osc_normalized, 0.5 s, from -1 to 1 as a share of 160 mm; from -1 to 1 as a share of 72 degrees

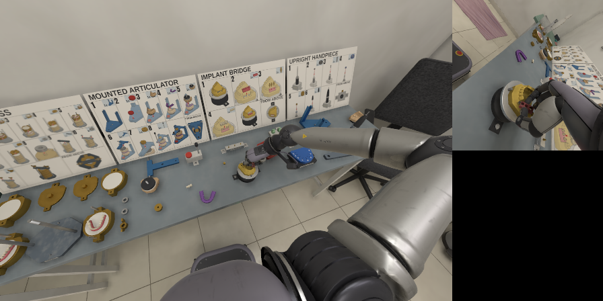R 415 -199 63, 12 -2 -99, 13 99 0, 2, tips 14 27 89, 15 47 92, 5 36 58, -8 35 52. Base. Head -14 54. Camera 121 -19 615, 57 -14 -81, -24 -97 0

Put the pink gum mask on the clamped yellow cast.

[0.005, 0.002, -0.011, 0.000, 0.000, 0.000, 0.99, 0.000, 0.000, 0.000, 0.000, 0.000, 0.000, 0.000, 0.000, 0.000, 0.000, 0.000, 0.000, 0.000, 0.000, 0.000, 0.000, 0.000]
